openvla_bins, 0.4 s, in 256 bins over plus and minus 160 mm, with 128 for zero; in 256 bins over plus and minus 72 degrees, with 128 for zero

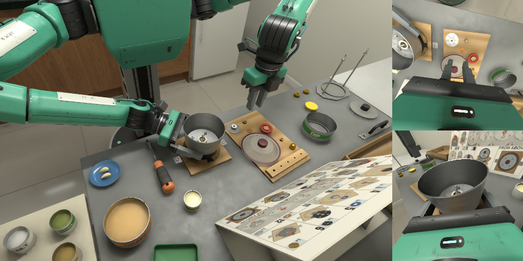R 18 31 650, 92 37 8, -23 71 -66, 105. L 175 -79 649, -6 68 73, 88 -31 35, 25. Base. Camera 550, 6 -67 -74

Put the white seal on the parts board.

128 128 128 128 128 128 222 75 141 99 128 128 128 82 128 128 128
